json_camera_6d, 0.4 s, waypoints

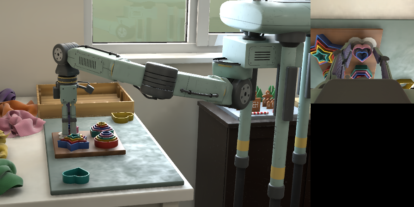R -289 77 1661, -2 97 24, -24 -24 94, 61. Base. Camera 547, 2 -97 -24
{"arm": {"position": [-0.289, 0.077, 1.661], "rotation": [-0.970, 0.036, -0.239, -0.240, -0.243, 0.940], "gripper": 0.061}, "base": [0.000, 0.000, 0.000]}

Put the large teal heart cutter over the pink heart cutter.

{"arm": {"position": [-0.288, 0.051, 1.651], "rotation": [-0.970, 0.036, -0.239, -0.240, -0.243, 0.940], "gripper": 0.061}, "base": [0.000, 0.000, 0.000]}
